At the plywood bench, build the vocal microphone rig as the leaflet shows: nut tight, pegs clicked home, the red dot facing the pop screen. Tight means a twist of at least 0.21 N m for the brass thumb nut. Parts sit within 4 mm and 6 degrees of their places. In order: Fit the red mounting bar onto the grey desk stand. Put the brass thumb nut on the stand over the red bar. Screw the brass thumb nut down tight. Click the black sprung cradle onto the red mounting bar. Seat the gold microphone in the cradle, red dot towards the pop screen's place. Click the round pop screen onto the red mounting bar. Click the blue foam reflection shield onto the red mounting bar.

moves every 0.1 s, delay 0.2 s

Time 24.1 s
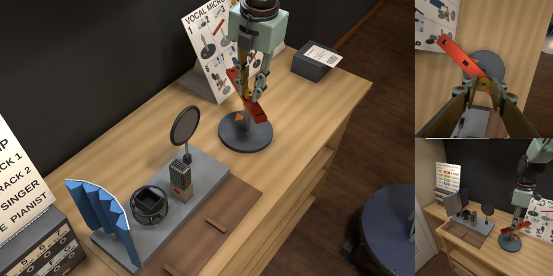C548 R531680453500600500573500431031e609506450

hold
hold
R500502500500500500511
hold
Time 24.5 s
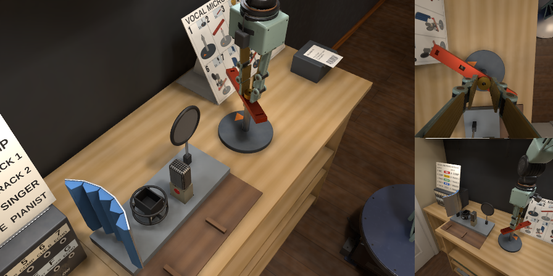C548 R531680453500600500566500425031e609506450

hold
R500500500
R500499500500497500500
R500500500500482500500
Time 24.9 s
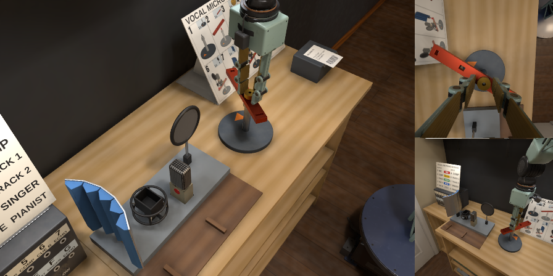C548 R531680453500600500566500425042e608506450

R500500500500467500500
R500500500500459500500
R500500500500457500500
R500500500500456500500
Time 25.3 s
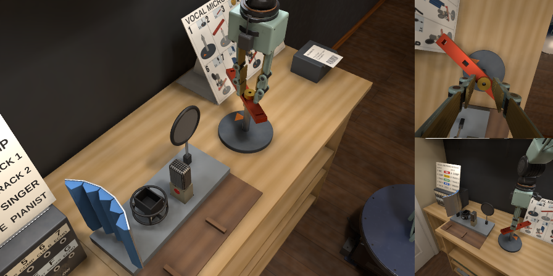C548 R531680453500600500589500455042e608506450

R500500500500457500500
R500500500500457500500
R500500500500457500500
R500500500500458500500
